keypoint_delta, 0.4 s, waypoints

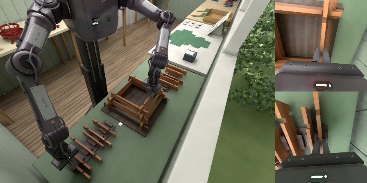R -306 813 227, 0 100 0, -54 0 -84, 9. L 120 688 601, 0 100 0, 84 0 -54, 9. Base. Camera 850, 4 73 68, 100 -5 0

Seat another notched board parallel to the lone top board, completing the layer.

R500500500495500492505500507 L500502500511499494489499508 B500500500
